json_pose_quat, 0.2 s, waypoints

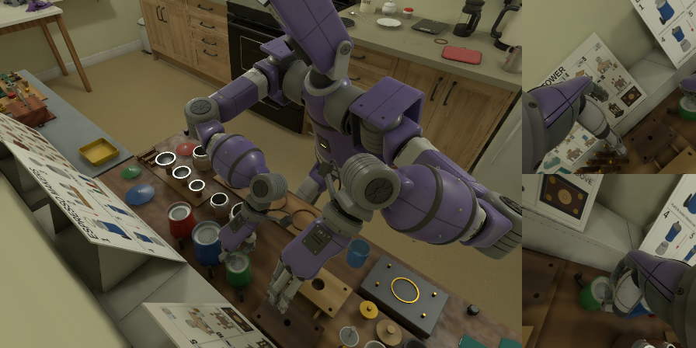R 463 137 105, -6 1 -100, 99 -14 -6, 7, tips 17 31 106, 18 63 108, 7 43 74, -10 40 66. L 458 341 304, 0 0 -100, -100 0 0, 96, tips 15 12 123, 21 -106 124, 4 -106 125, -13 -107 122. Base. Camera 677 525 832, -42 -58 -70, -81 59 0
{"right": {"position": [0.463, 0.137, 0.105], "rotation": [0.024, -0.754, -0.656, 0.017], "gripper": 0.007, "thumb": [0.017, 0.031, 0.106], "index": [0.018, 0.063, 0.108], "middle": [0.007, 0.043, 0.074], "ring": [-0.010, 0.040, 0.066]}, "left": {"position": [0.458, 0.341, 0.304], "rotation": [0.001, -0.707, 0.707, 0.002], "gripper": 0.096, "thumb": [0.015, 0.012, 0.123], "index": [0.021, -0.106, 0.124], "middle": [0.004, -0.106, 0.125], "ring": [-0.013, -0.107, 0.122]}, "base": [0.000, 0.000, 0.000]}

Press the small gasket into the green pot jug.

{"right": {"position": [0.470, 0.137, 0.110], "rotation": [0.000, -0.755, -0.656, 0.004], "ring": [-0.010, 0.040, 0.065]}, "left": {"position": [0.459, 0.341, 0.304]}}
